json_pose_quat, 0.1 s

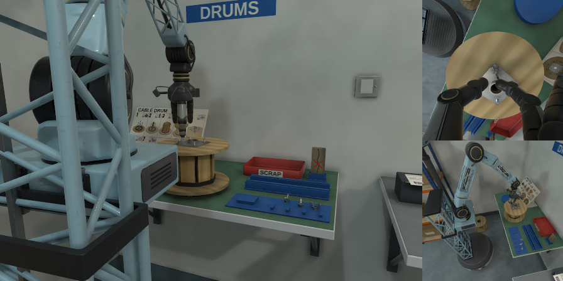R 650 73 1047, 4 2 -100, 92 38 4, 14, tips 0 -21 176, 30 124 157, 0 16 177, -30 125 157. Base. Camera -392 -372 1231, 93 30 -20, 30 -95 -1
{"arm": {"position": [0.650, 0.073, 1.047], "rotation": [0.010, 0.557, 0.830, 0.018], "gripper": 0.014, "thumb": [0.000, -0.021, 0.176], "index": [0.030, 0.124, 0.157], "middle": [0.000, 0.016, 0.177], "ring": [-0.030, 0.125, 0.157]}, "base": [0.000, 0.000, 0.000]}

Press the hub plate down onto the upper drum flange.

{"arm": {"position": [0.647, 0.024, 1.045], "rotation": [0.005, 0.557, 0.830, 0.013], "gripper": 0.016, "middle": [0.000, 0.018, 0.178], "ring": [-0.030, 0.124, 0.158]}}
